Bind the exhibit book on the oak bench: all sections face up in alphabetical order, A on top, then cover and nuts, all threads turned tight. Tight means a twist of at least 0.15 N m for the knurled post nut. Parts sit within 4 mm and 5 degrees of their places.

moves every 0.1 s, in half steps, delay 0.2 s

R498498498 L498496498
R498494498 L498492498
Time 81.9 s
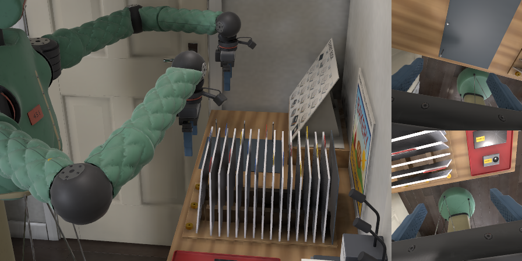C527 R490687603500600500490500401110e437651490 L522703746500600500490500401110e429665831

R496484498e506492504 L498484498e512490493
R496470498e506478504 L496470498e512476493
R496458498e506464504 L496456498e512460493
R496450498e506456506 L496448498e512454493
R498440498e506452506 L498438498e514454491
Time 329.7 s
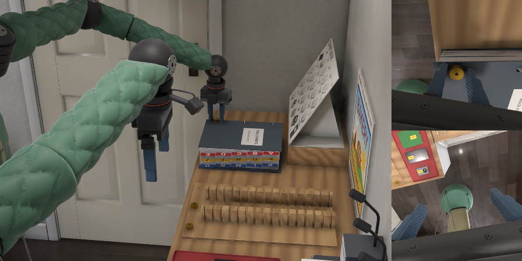C527 R475648509500600500485500401110e416611398 L511747759500600500596500471032e396636754

L498492498502378500500
L496490500500384498500
L496498498500408498500
L498496498500448500500
L498496496500480500500
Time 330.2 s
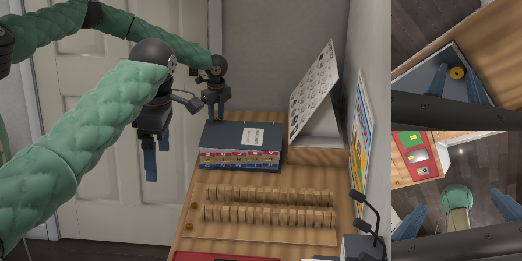C527 R475648509500600500485500401110e416612399 L511746759500600500576500565032e396636754

L498496498
hold
L498496498500506500468
L498496498500534500500
L498496498500566500500
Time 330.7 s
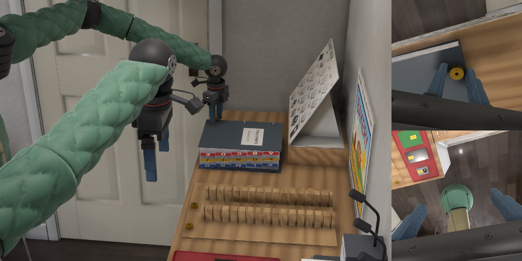C527 R475648509500600500485500401110e416612399 L511746759500600500559500580032e396636754

L498496498500594500500
L498496498500606500500e520504493
L498496498500612500500
L498496498500616500500
L498496498500616500500
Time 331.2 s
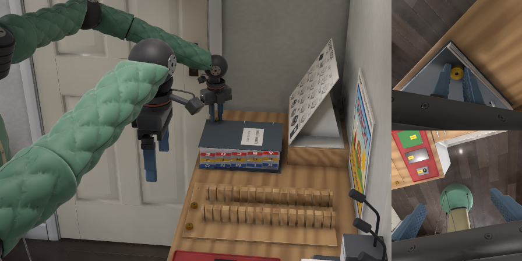C527 R475648509500600500485500401110e416612399 L511746759500600500594500533020e396636754

L498496498500618500500
L498496498500616500500
L498496498500616500500e520504493
L498496498500614500500
L498496498500614500500
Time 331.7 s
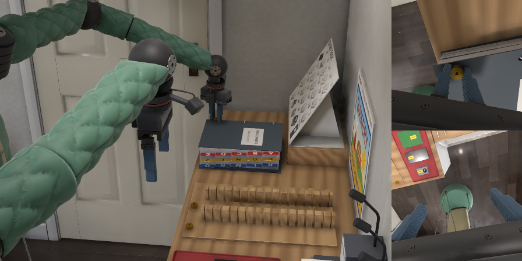C527 R475648509500600500485500401110e416612399 L511746759500600500577500436020e396636754

L498496498500614500500
L498496498500614500500
L498496498500616500500
L498496498500614500500e520504493
L498496498500616500500
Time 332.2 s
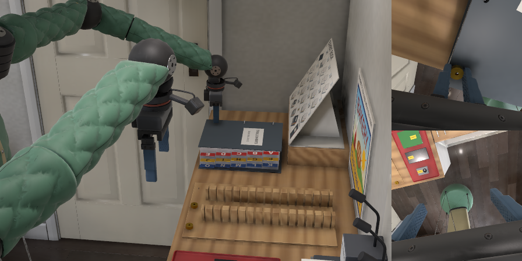C527 R475648509500600500485500401110e416612399 L511746759500600500486500401020e396636754

L498496498500618500500
L498496498500616500500
L498496498500614500500
L498496498500614500500
L498496498500614500500
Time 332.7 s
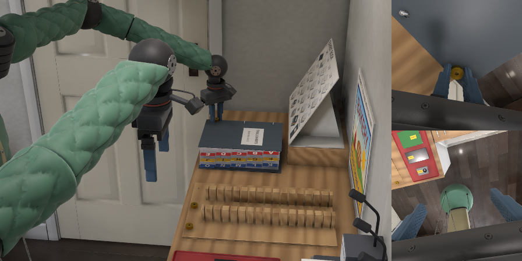C527 R475648509500600500485500401110e416612399 L511746759500600500408500460020e396636754

L498496498500614500500e518502493
L498496498500614500500
L498496498500602500500
L498496498500582500512
L498496498500520500500
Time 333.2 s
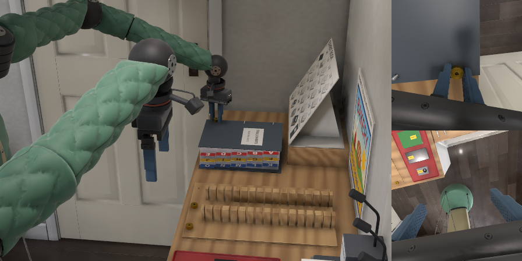C527 R475648509500600500485500401110e416611399 L511746759500600500417500556020e396636754

L498496498500456500500
L498496498500410500500
L498496498500392500500
L498496498500386500500
L496494498500386500500e518500493
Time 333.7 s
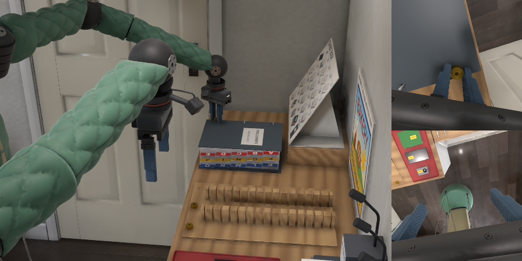C527 R475648509500600500485500401110e416612399 L511747759500600500418500558029e396636754

L496494498500384500500
L498494498500384500500
L498498498500382500500
L498494498500386500500
L498496500500386500500
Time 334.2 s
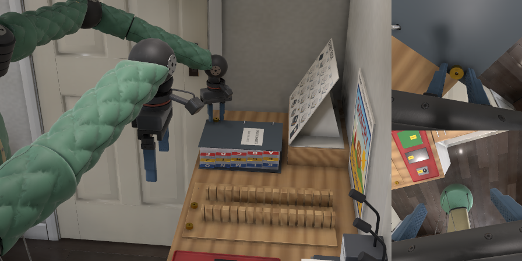C527 R475648509500600500485500401110e416611398 L511746759500600500408500460032e396635754

L498496500500386500500
L498496498500386500500
L496494498500382500500e518504495
L498494498500386500500
L500492498502384500500
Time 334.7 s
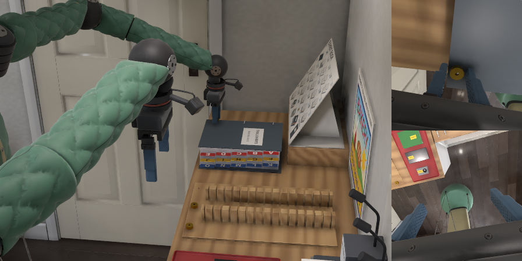C527 R475648509500600500485500401110e416611399 L511746759500600500486500401032e396636754

L496496498500386500500
L496498498500384500500
L496496498500384500500
L498496496500384500500e520504493
L498496498500384498500
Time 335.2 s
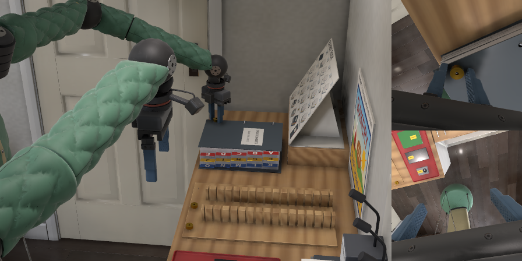C527 R475648509500600500485500401110e416612399 L511746759500600500576500436032e396636754

L500494498500386498500
L498496498500384500500
L498496498500384500500
L498496498500396500500
L496494500500412500500
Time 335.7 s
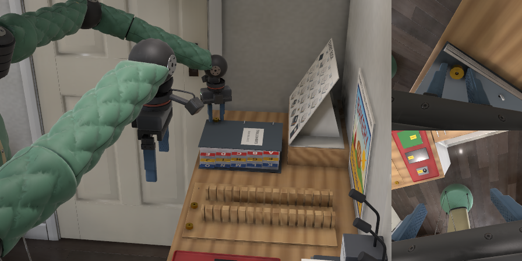C527 R475648509500600500485500401110e416612399 L511746759500600500595500531032e396636754

L498494498500446500500
hold
L498496498502496500500
Le520502493
hold
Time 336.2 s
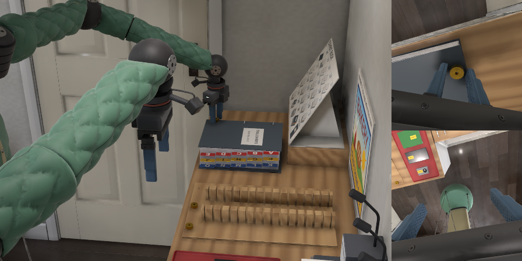C527 R475648509500600500485500401110e416612399 L511746759500600500560500580032e396636754

hold
L498496498500534500468
L498496498500570500500
L498496498500596500500
L498496498500608500500
